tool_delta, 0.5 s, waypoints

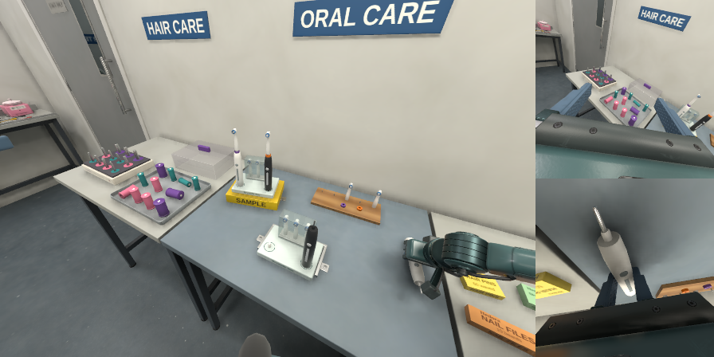R 423 501 325, 21 85 49, -92 0 39, 27. L -484 129 271, -16 19 97, 98 -4 18, 110. Base. Head -3 34. Camera 520, 0 57 82, 100 0 0

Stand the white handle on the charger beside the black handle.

R466516436502498520473 L500500500 B500500500
